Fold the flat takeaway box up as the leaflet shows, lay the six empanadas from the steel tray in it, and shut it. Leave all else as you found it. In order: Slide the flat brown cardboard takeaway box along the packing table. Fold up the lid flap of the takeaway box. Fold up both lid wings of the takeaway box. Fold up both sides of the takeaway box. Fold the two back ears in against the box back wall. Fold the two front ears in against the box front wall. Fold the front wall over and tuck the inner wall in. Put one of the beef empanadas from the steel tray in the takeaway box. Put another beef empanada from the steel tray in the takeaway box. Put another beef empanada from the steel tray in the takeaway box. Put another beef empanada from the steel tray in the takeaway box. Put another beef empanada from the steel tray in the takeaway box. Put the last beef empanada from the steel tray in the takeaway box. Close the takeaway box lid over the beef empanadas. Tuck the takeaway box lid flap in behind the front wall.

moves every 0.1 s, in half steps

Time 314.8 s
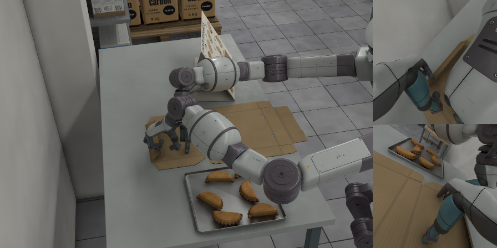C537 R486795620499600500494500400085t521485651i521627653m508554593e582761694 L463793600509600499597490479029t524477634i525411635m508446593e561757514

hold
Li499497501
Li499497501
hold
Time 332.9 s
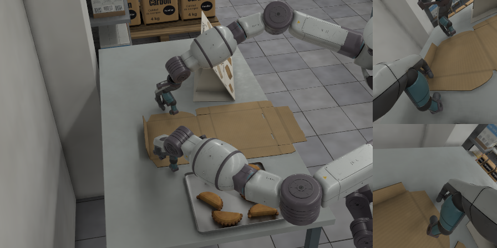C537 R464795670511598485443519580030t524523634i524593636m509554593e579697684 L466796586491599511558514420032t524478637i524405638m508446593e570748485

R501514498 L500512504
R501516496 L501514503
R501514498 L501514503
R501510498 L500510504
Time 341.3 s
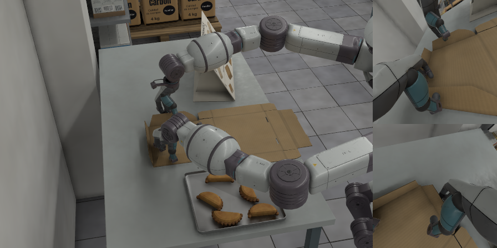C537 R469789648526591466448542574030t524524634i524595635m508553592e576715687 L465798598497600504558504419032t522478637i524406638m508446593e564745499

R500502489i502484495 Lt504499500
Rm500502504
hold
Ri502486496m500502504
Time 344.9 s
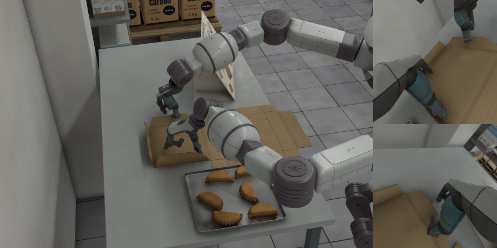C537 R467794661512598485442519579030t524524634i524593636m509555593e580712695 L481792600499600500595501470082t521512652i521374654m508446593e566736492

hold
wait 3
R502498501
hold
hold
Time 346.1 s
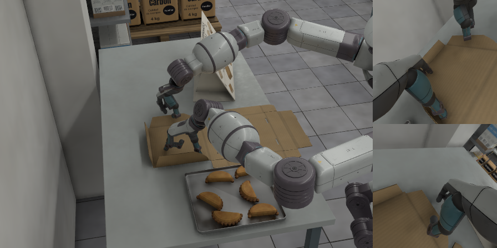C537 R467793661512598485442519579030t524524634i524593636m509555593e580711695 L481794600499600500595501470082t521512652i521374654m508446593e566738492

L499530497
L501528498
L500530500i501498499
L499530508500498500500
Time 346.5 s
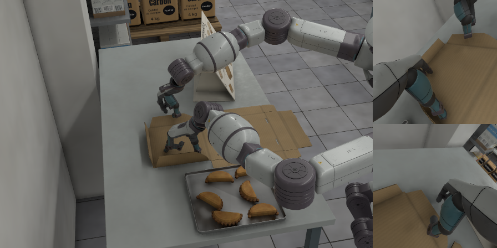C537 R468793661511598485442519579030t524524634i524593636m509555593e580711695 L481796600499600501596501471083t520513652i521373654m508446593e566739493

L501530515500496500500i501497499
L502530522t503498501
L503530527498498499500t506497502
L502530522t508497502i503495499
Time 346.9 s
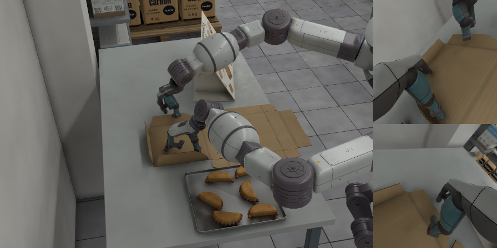C537 R468793661512598485442519579030t524524634i524593636m509555593e580711695 L481796603499600500596501473084t515514651i519375654m508446593e565739495

L501530513500498500500t510497502i504494499
Lt511496502i505495499
Lt513496502
Lt514496502i504496499
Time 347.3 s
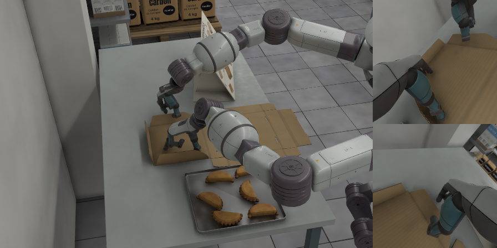C537 R468793661512598485442519579030t524524634i524593636m509555593e580711695 L481796604499600500596501474085t516513651i521372653m508446593e564739496

Lt515496502
Lt514496502
Lt515495502
hold
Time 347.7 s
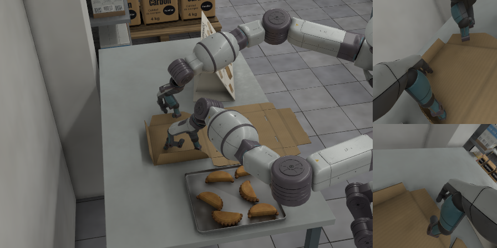C537 R468793661512598485442519579030t524524634i524593636m509555593e580711695 L481796604499600500596501473085t519513652i522372653m508446593e564739496

R496512500 Lt514495502i502497499
R493526495500498500500
R495536485505496504500 Lt514494502
R499528474515498512500 Li501497499
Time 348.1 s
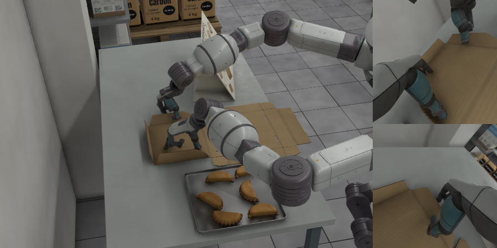C537 R467797660511599486441517579030t524524634i524593636m509555593e580713694 L481796604499600500596501473085t521514652i523372653m508446593e564739496

R504516467523498519500 Lt514494502
R504508467528500521500 Li500497499
R502504473530500522500e492470465 Lt514493502
R501500475530500522500m500499500e490478464
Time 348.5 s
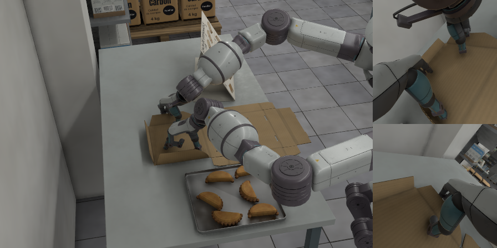C537 R468797655496600505440493580032t524524634i524597637m509555593e578709690 L481796604499600500596500472085t521513652i522371653m508446593e564739496

R501496475520500514500i501495499e494500481
R501492475500500500500i501494498e497514501
R500492478483498487500i501492497 Lt514493502i500499499
R500490478474498479500 Li500500499
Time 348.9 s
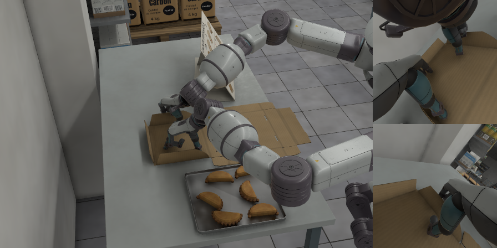C537 R468794652493599509441489580032t524524634i523599638m508554592e578709689 L481796604500600500596500472085t521513652i522371653m508446593e564740496

R499490474471498476500i502490496
R498490471468498477500i502488496 Lt513492502
R497492473468498477500i502487496 Lt512492502
R498496478468498477500i502488497 Li501498499
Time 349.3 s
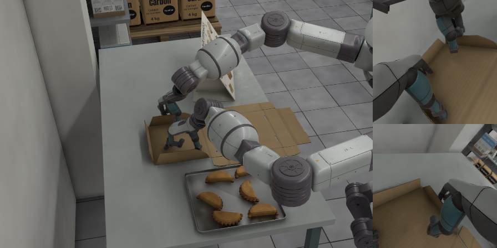C537 R469791646509599488441515579030t524524634i524595635m509554593e578712690 L481796604499600500596501472084t522514652i521372653m508446593e564740496

R498496478468498477500 Lt511491502
R497500475468498477500i502489497 Lt510492502
R498504478474498479500 Lt510493501
R497508486i501495499 Lt509494501
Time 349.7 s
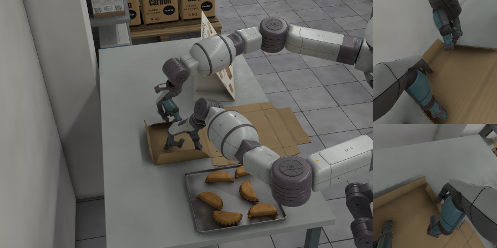C537 R470789642524592468445540573026t524524634i525587633m509554593e576718688 L481796604499600500596501472085t521514651i522372653m508446593e564740496

Ri500498501
Ri500501502 Lt508494501
Ri499502502 Lt507495501i501497499
Ri499503502 Lt507495501i501497498
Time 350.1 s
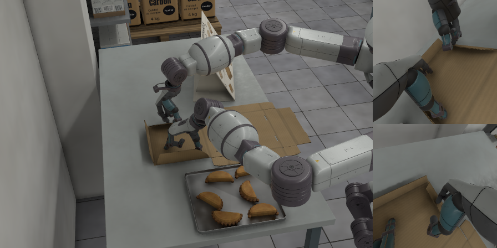C537 R470789641525591467445542572026t524524634i525586634m509554593e576718687 L481796604500600500596500472084t521513651i522372653m508446593e564740496

Ri499505502 Lt508495501i501497498
Ri499505502 Lt507495501i501497498
Ri499506503 Lt506495501
Ri499506502 Li501496498
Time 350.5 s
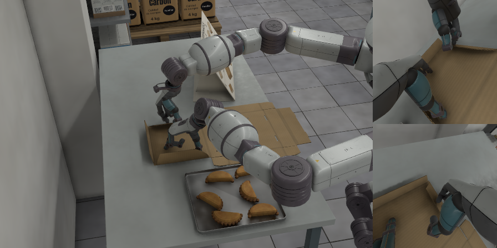C537 R470789641525591467445541572028t524524634i525591635m509554593e576718687 L482796604500600500596500473084t521512651i522371653m508446593e564740496

Ri499505502 Li501496498
Ri499505502 Li501496498
Lt506495501i501496498
R497508501 Lt504493503i501498499
R495494513e503488503 L499510504t502489503i500504502
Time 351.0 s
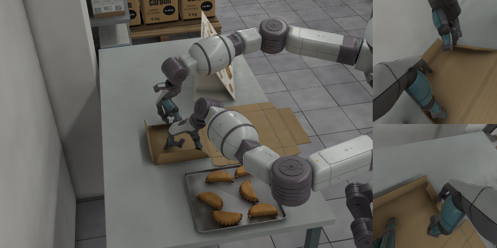C537 R470789641525591467445541572030t524524634i524594637m509554593e576718687 L481796604500600500596500473084t520512652i521371653m508446593e564740497

R494472528e505478508 L504480501t501485502i500508502
R499448530i500501500e508468514 L514446497t501485501i500512502
R513434518t500499502i500500501 L528416494t500490500i500509501
R532438501500486504500t500498502i500499501 L542422490501508503500t500492500i500508500
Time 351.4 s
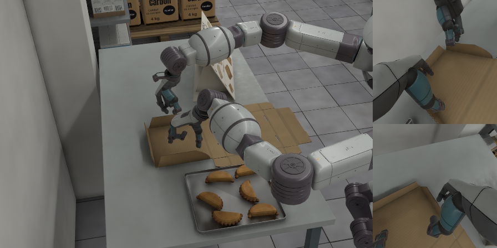C537 R471778646525591467444542572031t524523635i524596638m509554593e578712690 L485784604499600500596502473061t521496654i521383655m508446593e565735494

R550458487504466512500t500498502 L551448489501518503500t500492499i500508499e516476463
R566482478506450517500t500499501i500499500 L556478493502526501500t501491495i500510500e521488457
R576494475507442522500i500499500 L558490494504530501500t502490488i500510497e527498451
R581496473506436524500 L560496495503534503500t502490484i500510491
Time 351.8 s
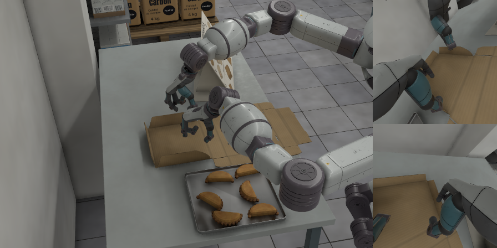C537 R485774642522596481417528548032t524522636i524595638m509554593e587706706 L497779602496600502589505455041t523482645i522397653m508446593e569732485

R584496470506434524500 L562496494503534503500t501494489i501507491
R585498468505436521500e553496574 L564500494503534503500t500498494i501504492
R582500469505436521500e552498567 L560498493503534503500i502504492
R584500476505436521500e555504568 L560498493504534501500t498500499
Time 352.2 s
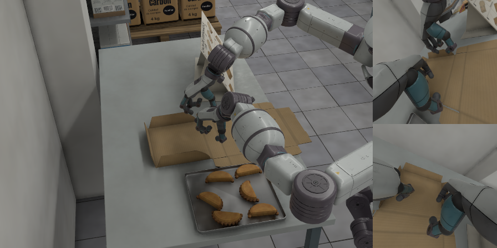C537 R502774636511599495401511505032t524522636i524595638m509554593e598704722 L510778601493600505576509435033t523478637i523405641m508446593e575734475

R585498485503436520500e560514572 L559496497504534501500t500500499i501502496
R586500505500438517500e568520575 L558498501504534501500t501500500
R588504527499440513500e583526585 L554502505504536501500t501500500
R589506553497440507500e597530588 L552506509503536499500
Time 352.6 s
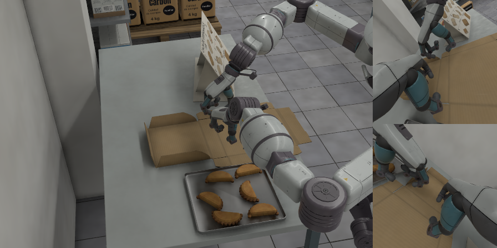C537 R520774638499600500408499462032t524522636i524595638m509554593e612707737 L522778601492599509557512419032t524478636i524406638m508446593e580735469

R589506570494442504500 L549506512503534499500
R589506581493442502500 L548508514503534499500
R588506585493442502500 L548506514503536499500e503504497
R586506584493444502500 L548506514503536499500e499502502
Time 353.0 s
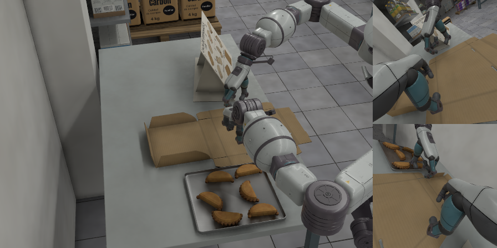C537 R539775654496600496432494427032t524522636i524595638m509554593e635715754 L532779604494599512535513407032t523478636i524406638m508446593e582737467

R581508586493444502500 L546508515503534499500
R568512592494448500500e586540537 L541512516503532499500
R550516600494452500500e571528527 L534512517501530498500
R532520608494458498500e553524518 L529516520501530498500
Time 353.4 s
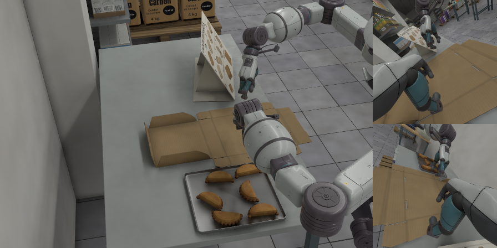C537 R552777673495599491462490408032t524522636i524595638m509554593e655723762 L541781607497599514513514402032t523478636i524406638m508446593e581739468

R516524615494464498500e535524509 L522520521501528498500
R503524610494470498500e521518506 L516518521501524498500
R500524601496474499500e504510501 L514518518499520497500
R501522577499480497500 L514520514499516497500
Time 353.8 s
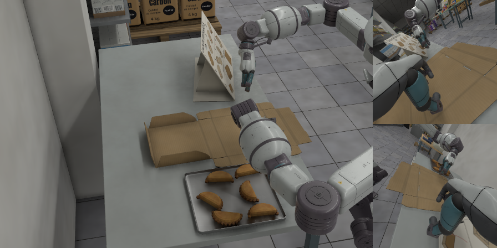C537 R554782694497599487482486403032t524522636i524595638m509554593e661727764 L545785612500599514497514401032t523478636i524406638m508446593e578742472

R497510552499486497500 L505506508500510500500
R498504527 L503500503
hold
hold
